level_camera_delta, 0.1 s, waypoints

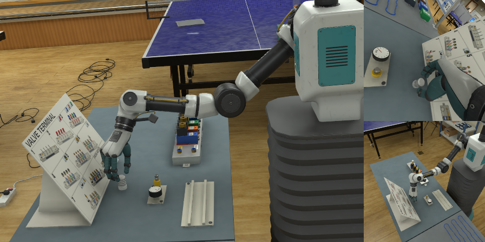R -257 743 1492, -1 100 0, -55 -1 -83, 38, tips 14 20 124, 24 73 125, 7 73 125, -10 40 66, -21 39 60. Base. Camera 795, -3 36 93, 100 9 0

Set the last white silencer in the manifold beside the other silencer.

R500512499500500501501t500500500i500500500m500500500r500500500l499501499 B500499500
